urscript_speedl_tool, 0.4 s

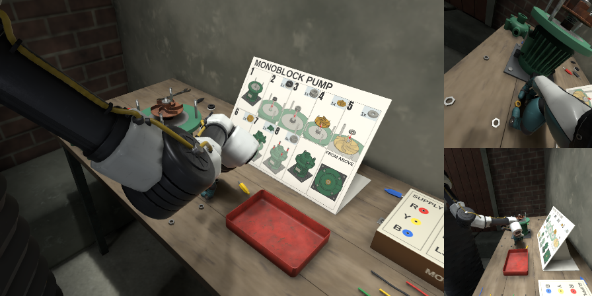R -65 596 652, -14 99 -10, -59 0 81, 11, tips 18 28 106, 17 65 108, 6 44 67, -9 42 59, -22 40 54. Base. Camera 592, -1 57 82, 100 1 0

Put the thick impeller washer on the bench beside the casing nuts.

speedl(in_tool([0.003, -0.003, -0.070, 0.00, 0.00, 0.00]), a=5)
rq_move(208)
set_thumb([0.000, -0.014, 0.000])
set_index([0.000, 0.015, -0.002])
set_middle([0.000, -0.002, 0.010])
set_ring([0.000, -0.004, 0.013])
set_little([0.002, 0.000, 0.003])
set_base([0.000, 0.000, 0.000])
